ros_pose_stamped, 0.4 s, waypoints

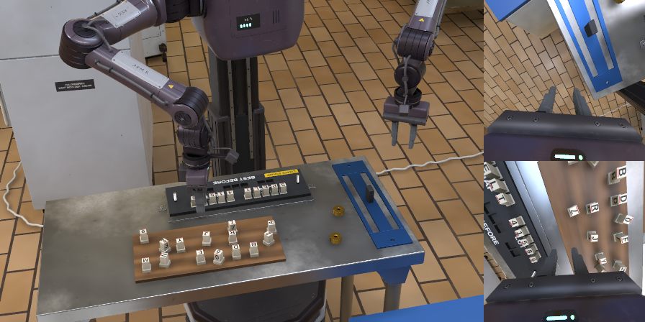R 398 -273 82, 0 0 -100, 92 -38 0, 28. L 405 295 120, 0 0 -100, -68 -73 0, 34. Base. Camera 1735 -615 1118, -79 27 -55, 35 94 -4
right_pose: {position: {x: 0.3977, y: -0.2731, z: 0.0817}, orientation: {x: 0.832, y: 0.555, z: -0.001, w: 0.000}}
right_gripper: {position: 0.0280}
left_pose: {position: {x: 0.4054, y: 0.2952, z: 0.1198}, orientation: {x: 0.930, y: -0.366, z: 0.000, w: 0.001}}
left_gripper: {position: 0.0340}
base: {forward: 0.0000, left: 0.0000, turn_left: 0.000}

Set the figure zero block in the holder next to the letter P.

right_pose: {position: {x: 0.5434, y: -0.2789, z: 0.0694}, orientation: {x: 0.922, y: 0.387, z: 0.000, w: 0.000}}
left_pose: {position: {x: 0.4052, y: 0.2956, z: 0.1195}, orientation: {x: 0.930, y: -0.366, z: 0.000, w: 0.001}}
left_gripper: {position: 0.0344}
base: {forward: 0.0000, left: 0.0001, turn_left: 0.000}
